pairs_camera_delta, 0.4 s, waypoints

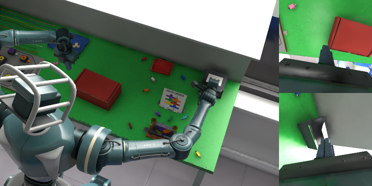R 365 -45 1758, 31 -35 89, 21 -88 -42, 0. L -347 -126 1746, -3 59 80, 89 38 -24, 0. Base. Camera 1511, 3 -59 -81

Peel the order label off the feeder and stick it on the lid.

R: position x=-17 y=-47 z=-58 rotation rx=-0.2 ry=-0.4 rz=-0.5 | L: position x=+0 y=+0 z=+0 | base forward=+0 left=+0 turn_left=+0.0
